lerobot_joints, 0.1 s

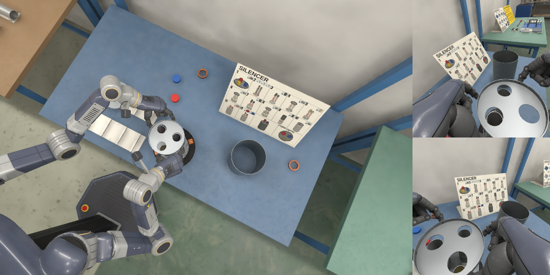R joints 61 44 -51 124 28 -101 70, 480 -287 288, 36 35 -87, 70 -71 0, 51, tips 16 2 124, 15 92 125, 6 44 74, -10 40 66, -22 39 60. L joints -29 70 7 43 29 -83 -5, 567 -199 285, -35 -35 -87, -71 70 1, 52, tips 12 -2 124, 12 -93 125, 7 -45 62, -10 -43 56, -22 -42 51. Torso joints 588. Base. Camera 433 -456 1260, 16 8 -98, 46 -89 1
{"right_j1.pos": 61.1, "right_j2.pos": 44.2, "right_j3.pos": -50.7, "right_j4.pos": 124.0, "right_j5.pos": 27.6, "right_j6.pos": -100.6, "right_j7.pos": 69.8, "right_grip.pos": 53, "right_thumb_x.pos": 15.5, "right_thumb_y.pos": 1.7, "right_thumb_z.pos": 124.4, "right_index_x.pos": 14.8, "right_index_y.pos": 92.1, "right_index_z.pos": 125.4, "right_middle_x.pos": 6.3, "right_middle_y.pos": 43.9, "right_middle_z.pos": 74.4, "right_ring_x.pos": -10.1, "right_ring_y.pos": 40.2, "right_ring_z.pos": 66.2, "right_little_x.pos": -21.7, "right_little_y.pos": 39.0, "right_little_z.pos": 59.7, "left_j1.pos": -29.4, "left_j2.pos": 69.9, "left_j3.pos": 6.7, "left_j4.pos": 43.0, "left_j5.pos": 28.8, "left_j6.pos": -82.8, "left_j7.pos": -5.1, "left_grip.pos": 54, "left_thumb_x.pos": 11.6, "left_thumb_y.pos": -2.5, "left_thumb_z.pos": 124.3, "left_index_x.pos": 11.5, "left_index_y.pos": -93.2, "left_index_z.pos": 125.1, "left_middle_x.pos": 6.6, "left_middle_y.pos": -45.0, "left_middle_z.pos": 62.4, "left_ring_x.pos": -10.0, "left_ring_y.pos": -42.8, "left_ring_z.pos": 56.1, "left_little_x.pos": -22.2, "left_little_y.pos": -41.9, "left_little_z.pos": 50.6, "t1.pos": 588.1, "forward.pos": 0.0, "left.pos": 0.0, "turn_left.pos": 0.0}

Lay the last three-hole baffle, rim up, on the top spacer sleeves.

{"right_j1.pos": 61.9, "right_j2.pos": 42.1, "right_j3.pos": -51.8, "right_j4.pos": 124.4, "right_j5.pos": 26.6, "right_j6.pos": -98.5, "right_j7.pos": 69.1, "right_grip.pos": 38, "right_thumb_x.pos": 23.5, "right_thumb_y.pos": 16.8, "right_thumb_z.pos": 124.4, "right_index_x.pos": 16.9, "right_index_y.pos": 78.1, "right_index_z.pos": 126.2, "right_middle_x.pos": 6.3, "right_middle_y.pos": 44.1, "right_middle_z.pos": 74.0, "right_ring_x.pos": -10.2, "right_ring_y.pos": 40.4, "right_ring_z.pos": 66.3, "right_little_x.pos": -21.3, "right_little_y.pos": 38.8, "right_little_z.pos": 60.2, "left_j1.pos": -30.1, "left_j2.pos": 68.3, "left_j3.pos": 6.2, "left_j4.pos": 45.6, "left_j5.pos": 28.5, "left_j6.pos": -82.5, "left_j7.pos": -4.6, "left_grip.pos": 38, "left_thumb_x.pos": 18.6, "left_thumb_y.pos": -8.5, "left_thumb_z.pos": 125.3, "left_index_x.pos": 14.5, "left_index_y.pos": -84.2, "left_index_z.pos": 126.1, "left_middle_x.pos": 6.6, "left_middle_y.pos": -44.0, "left_middle_z.pos": 65.4, "left_ring_x.pos": -10.0, "left_ring_y.pos": -41.9, "left_ring_z.pos": 58.1, "left_little_x.pos": -21.2, "left_little_y.pos": -40.9, "left_little_z.pos": 52.6, "t1.pos": 588.1, "forward.pos": 0.0, "left.pos": 0.0, "turn_left.pos": 0.0}
